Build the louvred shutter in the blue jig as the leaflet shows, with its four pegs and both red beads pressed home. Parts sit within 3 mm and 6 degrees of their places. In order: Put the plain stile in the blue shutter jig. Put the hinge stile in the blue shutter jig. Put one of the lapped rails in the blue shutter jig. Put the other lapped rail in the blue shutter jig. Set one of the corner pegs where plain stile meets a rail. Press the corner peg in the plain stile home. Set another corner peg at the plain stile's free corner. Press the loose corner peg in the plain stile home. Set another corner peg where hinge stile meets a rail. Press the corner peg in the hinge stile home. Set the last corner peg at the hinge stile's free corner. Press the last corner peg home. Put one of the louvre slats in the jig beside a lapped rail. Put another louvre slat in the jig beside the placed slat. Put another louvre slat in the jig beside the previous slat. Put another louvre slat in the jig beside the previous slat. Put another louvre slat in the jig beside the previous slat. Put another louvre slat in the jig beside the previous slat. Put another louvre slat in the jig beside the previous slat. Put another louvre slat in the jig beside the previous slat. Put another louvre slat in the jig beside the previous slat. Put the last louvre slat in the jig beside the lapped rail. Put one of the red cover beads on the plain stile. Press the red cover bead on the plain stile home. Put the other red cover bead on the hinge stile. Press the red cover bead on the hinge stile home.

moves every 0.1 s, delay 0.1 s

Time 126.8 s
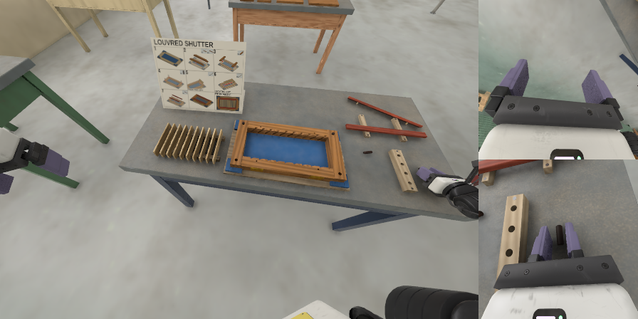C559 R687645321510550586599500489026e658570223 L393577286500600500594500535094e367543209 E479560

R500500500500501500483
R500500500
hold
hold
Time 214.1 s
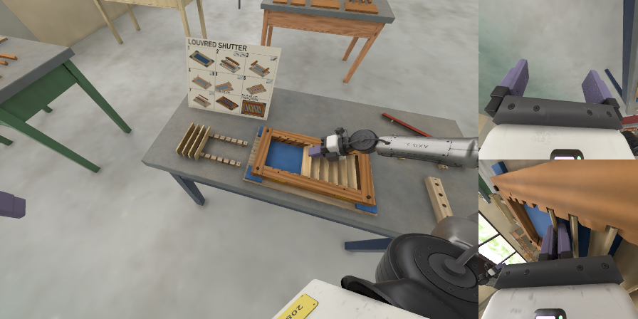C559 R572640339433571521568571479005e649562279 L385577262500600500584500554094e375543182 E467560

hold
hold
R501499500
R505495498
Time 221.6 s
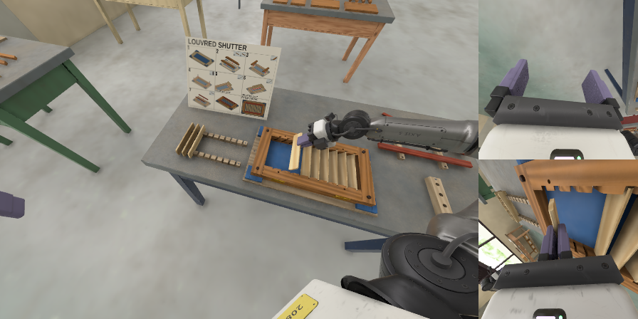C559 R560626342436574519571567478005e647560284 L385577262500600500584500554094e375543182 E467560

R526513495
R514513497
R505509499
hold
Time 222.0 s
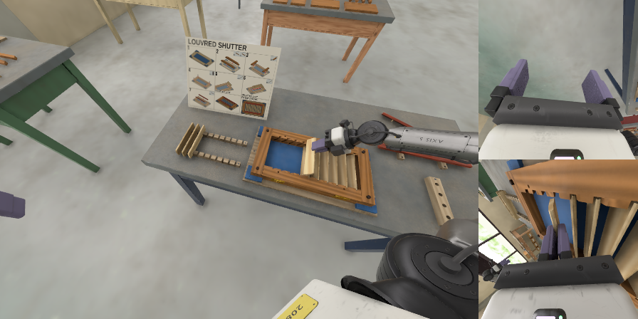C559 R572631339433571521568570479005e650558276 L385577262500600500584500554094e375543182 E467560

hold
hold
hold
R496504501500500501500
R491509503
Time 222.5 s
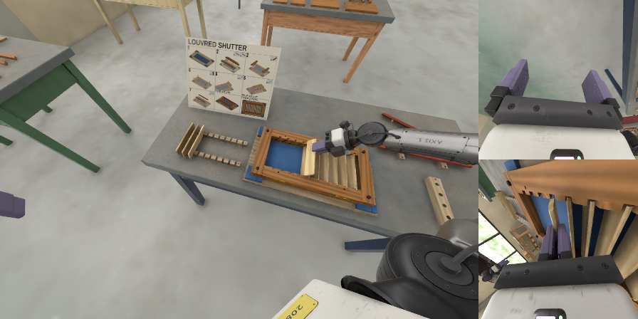C559 R573631339433571521568570479005e650558276 L385577262500600500584500554094e375543182 E467560

R486514504
R484516505
R485516504
R488512503
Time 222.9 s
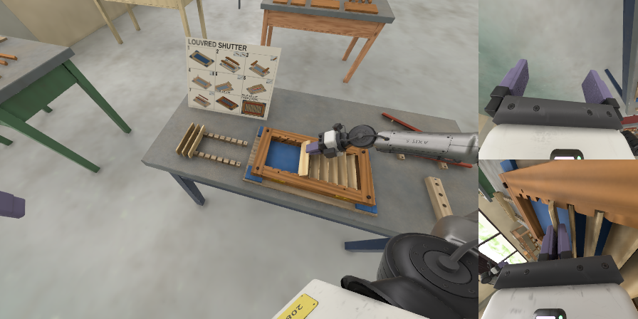C559 R568637341432570520567571479005e648561282 L385577262500600500584500554094e375543182 E467560

R494507502
hold
R500500500
hold
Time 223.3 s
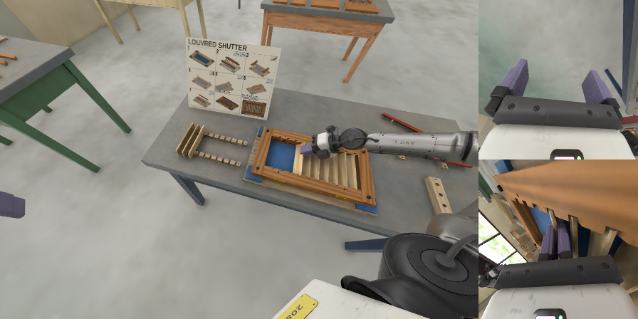C559 R564640342432570521567571479005e646564285 L385577262500600500584500554094e375543182 E467560

hold
R500500500500500500510
R500500500500500500508
hold
hold
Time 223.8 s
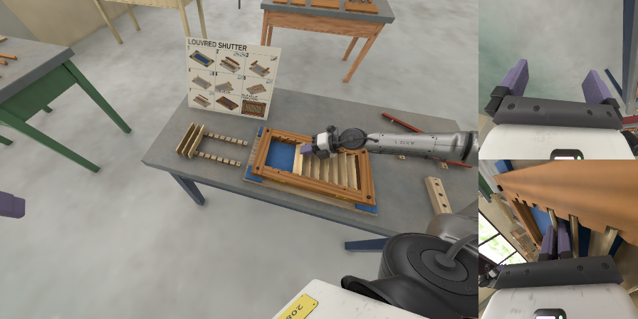C559 R564640341432571521567571479008e646563285 L385577262500600500584500554094e375543182 E467560

R501499500
R505495499
R508490498
R502486499
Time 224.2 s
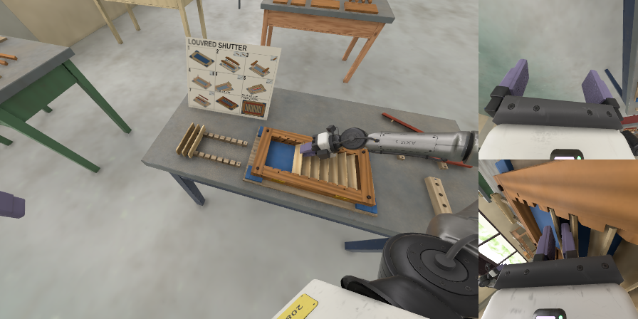C559 R565639341432571521567571479015e647563284 L385577262500600500584500554094e375543182 E467560

R491485501500500499500
R474488505500500497500
R460493508499500496505
R450497510497500493500
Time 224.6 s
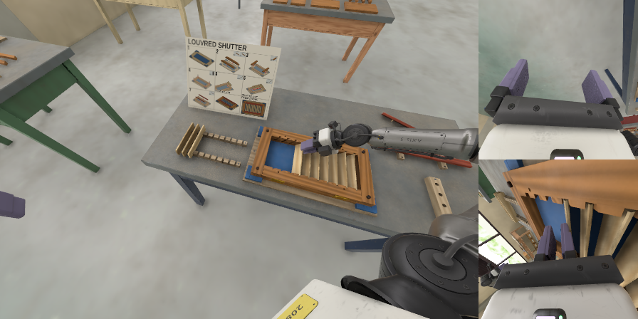C559 R562634342434572521569569479013e646562285 L385577262500600500584500554094e375543182 E467560

R447497512497500490500
R447497513497500489500
R448497513497501489500e460533542
R448498512497501488500e452528543
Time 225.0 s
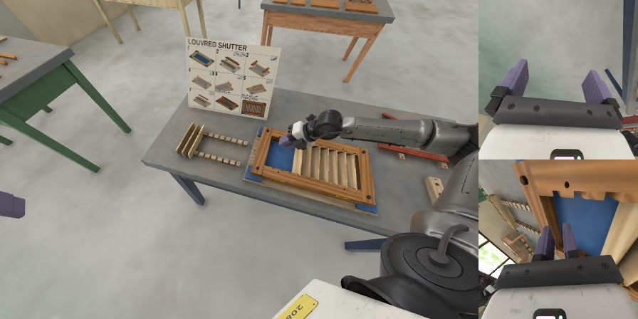C559 R540632347443581517577559477018e636574301 L385577262500600500584500554094e375543182 E467560

R447497511497500488500
R447498511496500488500
R447497511496500488500
R447497511497500488500
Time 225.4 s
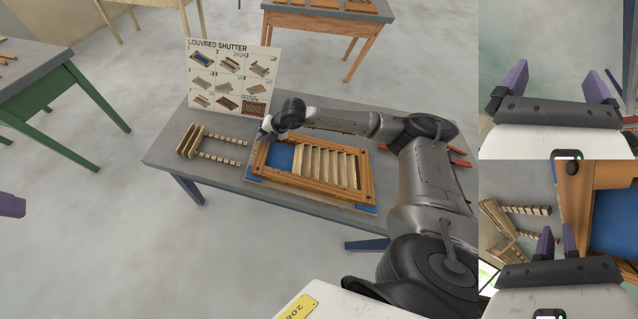C559 R518632352458590513586544474018e614585318 L385577262500600500584500554094e375543182 E467560

R448497512497500488500
R448497512497500488500
R448497511497500488500e430496517
R448497511497500488500e427493512
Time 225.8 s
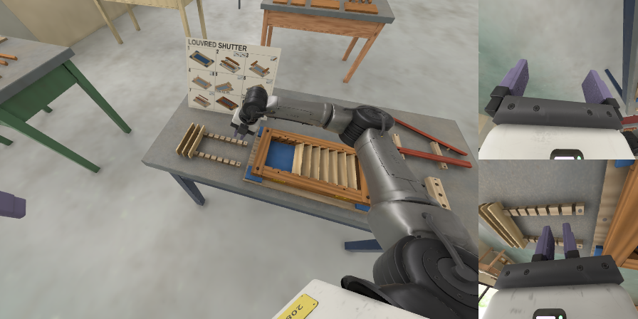C559 R496630357474596508592527472018e586589329 L385577262500600500584500554094e375543182 E467560

R448497512497500488500e425491506
R447497511497500489500
R448499511497500490500
R451504510498500493500
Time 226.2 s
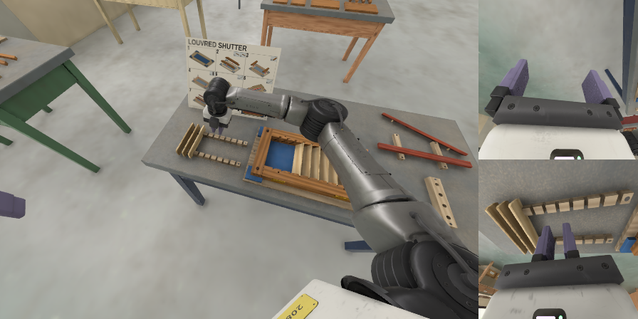C559 R474629362491600503595509471018e555585332 L385577262500600500584500554094e375543182 E467560

R458509509499500495500
R471512507
R484513505500500499500
R495510503
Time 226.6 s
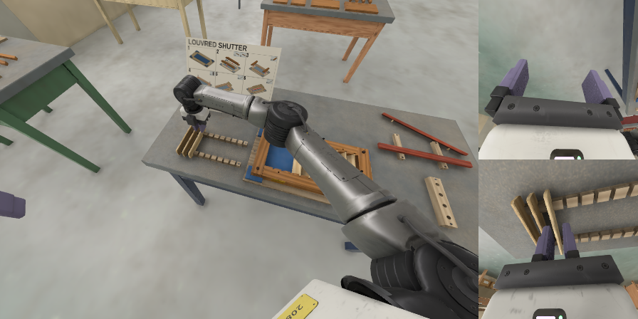C559 R457632365500600500596500471018e529583326 L384577262500600500584500554094e375543182 E467560

hold
hold
hold
hold
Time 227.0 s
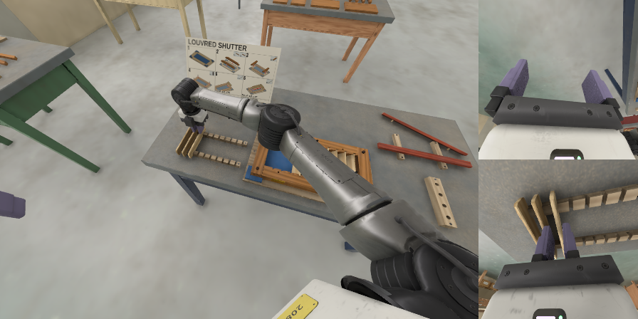C559 R455634366500600500596500471018e526584325 L385577262500600500584500554094e375543182 E467560

R500504500
R500508501
R500513501500500499500
R500515500
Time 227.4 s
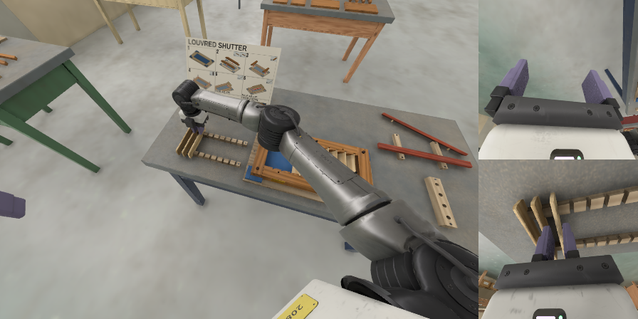C559 R455636366500600500596500471018e525585325 L385577262500600500584500554094e375543182 E467560

R499514500
R500510501
R500505501
hold
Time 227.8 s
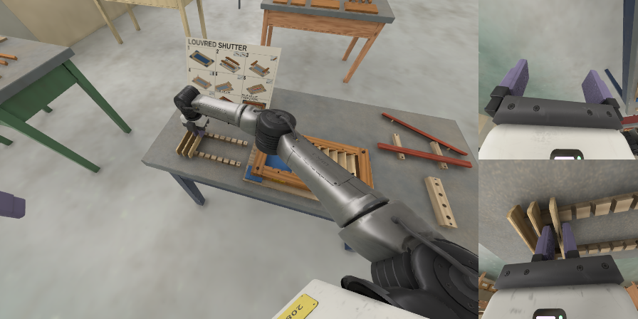C559 R455641366501600500596499471018e524587323 L385577262500600500584500554094e375543182 E467560

hold
R500500500500500500482
hold
hold
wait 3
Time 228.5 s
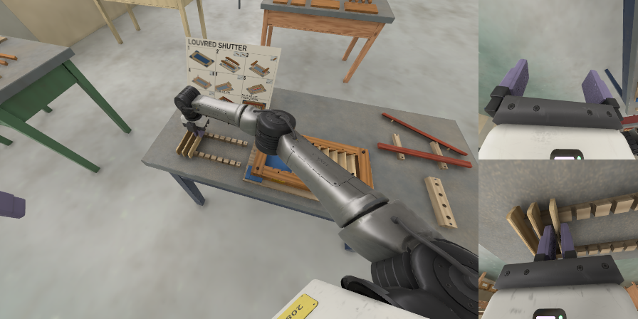C559 R455641366501600500596499471008e523587323 L385577262500600500584500554094e375543182 E467560

hold
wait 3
R500493500
R501485499
R504476499
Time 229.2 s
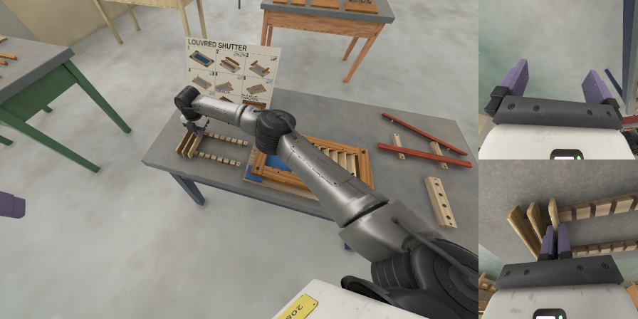C559 R455641366501600500596499471005e524587323 L385577262500600500584500554094e375543182 E467560

R510472498500500501500
R523473495500500502500
R537480492501500504500
R547488490502500507500
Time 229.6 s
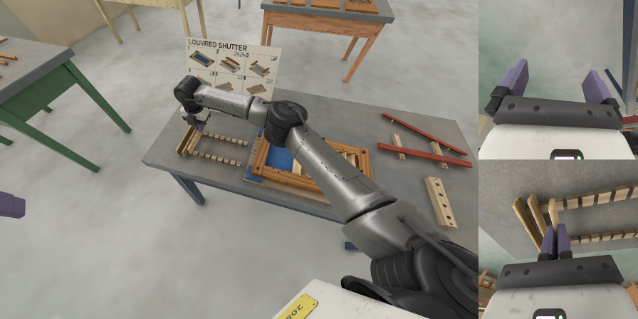C559 R459630365499600500596501471005e533583328 L384577262500600500584500554094e375543182 E467560

R552494489502500510500
R553498488502500511500
R553500488502500512500
R553501488503500512500
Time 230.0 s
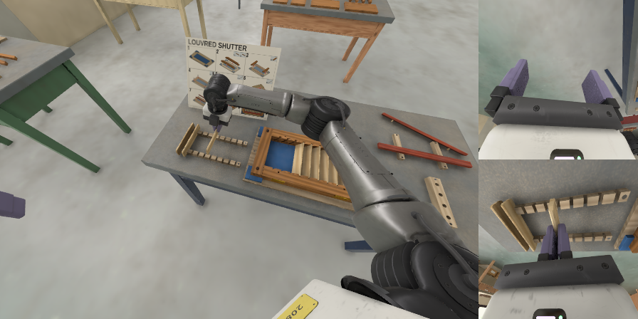C559 R480626361487599505595514471005e564585333 L385577262500600500584500554094e375543182 E467560

R554501488503500512500
R553501488503500512500
R553501488503500513500
R553501488503499513500
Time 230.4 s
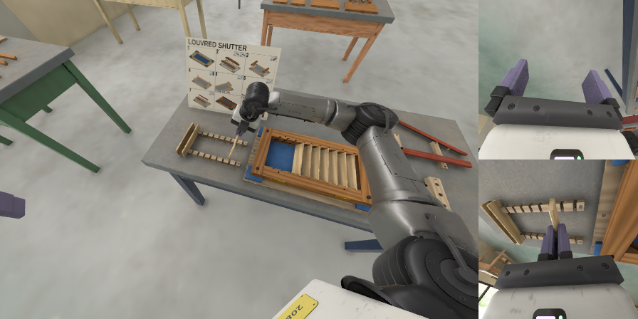C559 R502626356470595510591532472005e594587328 L385577262500600500584500554094e375543182 E467560

R553500489503499512500
R553499489503500512500
R553499489503500512500
R553499488504500512500
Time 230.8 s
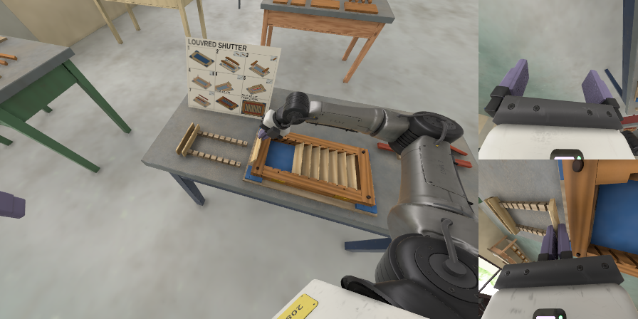C559 R524626351453587514583549475005e622582313 L385577262500600500584500554094e375543182 E467560

R553499488504500512500
R553500488503500512500
R552501489502500511500
R547505491502500508500e521475464
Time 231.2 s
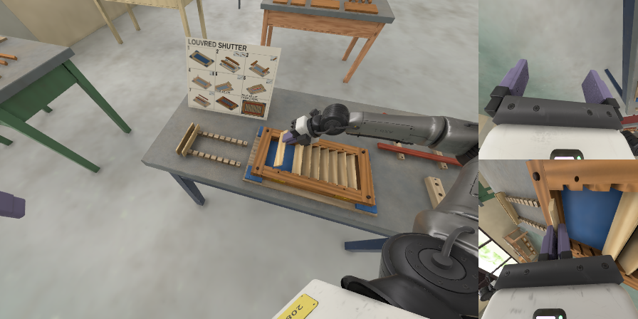C559 R546626345439577519573564478005e641568294 L385577262500600500584500554094e375543182 E467560

R540509492502500505500
R526512495
R514513497
R504510499
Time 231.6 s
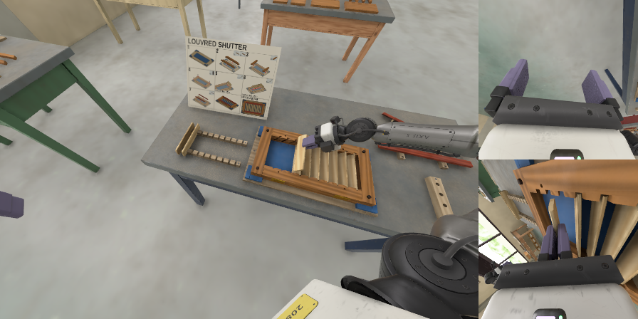C559 R563628342433571521568571479005e648559282 L385577262500600500584500554094e375543182 E467560

R501504500
hold
hold
hold
R495504501
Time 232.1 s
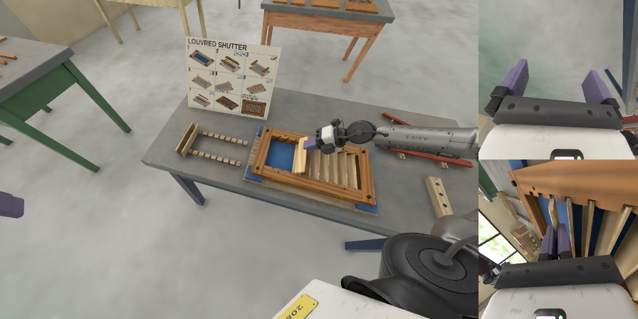C559 R565631342433571521568570479005e648560282 L385577262500600500584500554094e375543182 E467560

R491509502501500501500
R486514504
R485516505
R485515504
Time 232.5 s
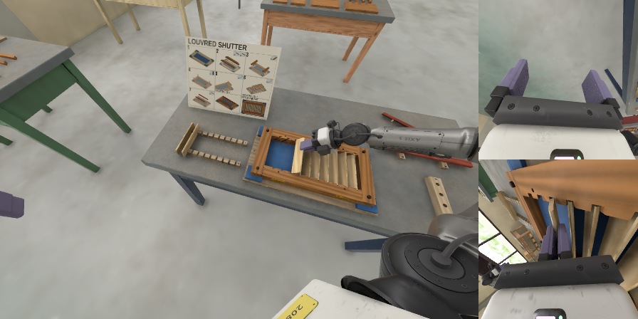C559 R561634342432570521567571480005e646562285 L385577262500600500584500554094e375543182 E467560

R488512503
R493507502
R498503501
hold
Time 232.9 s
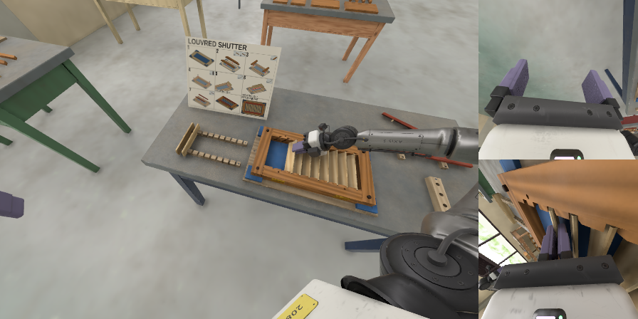C559 R556640344432570521567571480005e643566291 L385577262500600500584500554094e375543182 E467560

hold
R500500500500500500510
R500500500500500500508
hold
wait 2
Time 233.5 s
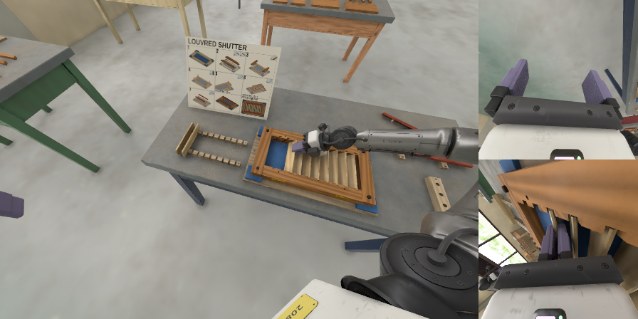C559 R556640344432570521567571480007e643566291 L385577262500600500584500554094e375543182 E467560

hold
R501499500
R505495499
R508490497
R504486496500499499500
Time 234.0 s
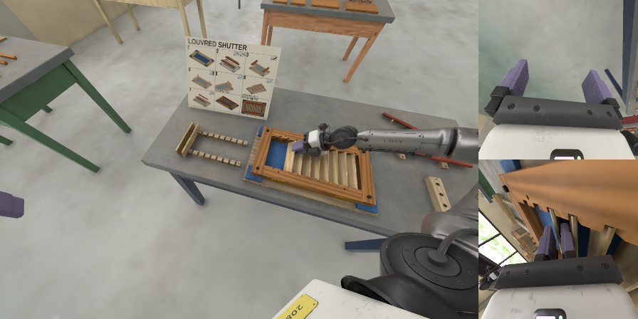C559 R557639344432570521567571480013e644565290 L385577262500600500584500554094e375543182 E467560

R495485497501498499500
R480487500504495497500
R467492502507491495505
R458495503512485491500
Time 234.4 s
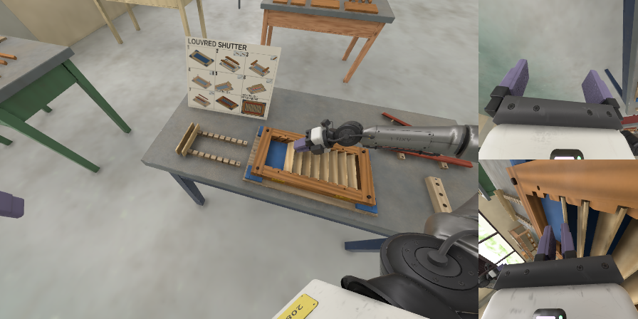C559 R555633343433571521570570484013e644564289 L385577262500600500584500554094e375543182 E467560

R455496503516479488500
R458497503518476487500
R461497503518474486500e473520530
R463497503517474486500e469518530
